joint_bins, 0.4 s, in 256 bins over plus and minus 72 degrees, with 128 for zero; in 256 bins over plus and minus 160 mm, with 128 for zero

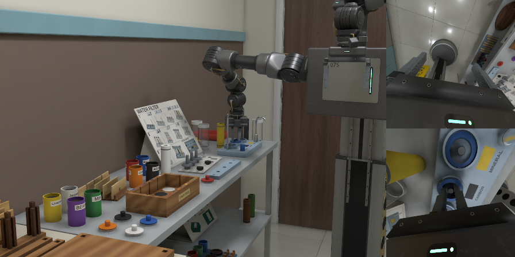R joints 133 79 81 109 53 -6 -136, -113 -643 58, -7 -5 -100, -63 78 0, 20. L joints 142 10 -116 105 -61 45 -160, 451 81 408, 0 0 -100, 26 -97 0, 110. Torso joints 804. Base. Camera 1966 547 528, -81 -57 -17, -57 82 0

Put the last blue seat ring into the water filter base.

129 130 130 127 125 127 129 54 128 128 128 128 128 128 128 255 128 128 128 128
